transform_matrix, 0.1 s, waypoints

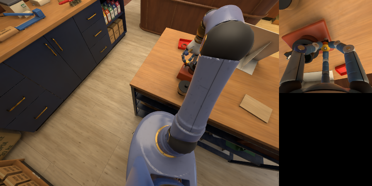R 545 -88 131, 0 0 -100, 95 30 0, 19, tips 0 -17 146, 15 8 146, -15 10 146. Base. Head 8 62. Camera 4 160 628, 47 6 -88, 14 -99 0
matrix: -0.298 0.955 0.002 0.545 0.955 0.298 0.002 -0.088 0.001 0.003 -1.000 0.131; gripper: 0.019; thumb: 0.000 -0.017 0.146; index: 0.015 0.008 0.146; middle: -0.015 0.010 0.146
base: 0.000 0.000 0.000
head: 0.138 1.081

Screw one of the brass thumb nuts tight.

matrix: 0.371 0.929 0.002 0.545 0.929 -0.371 0.002 -0.088 0.003 0.001 -1.000 0.132; gripper: 0.005; thumb: 0.000 -0.006 0.141; index: -0.001 0.001 0.137; middle: -0.002 -0.002 0.138
head: 0.135 1.080
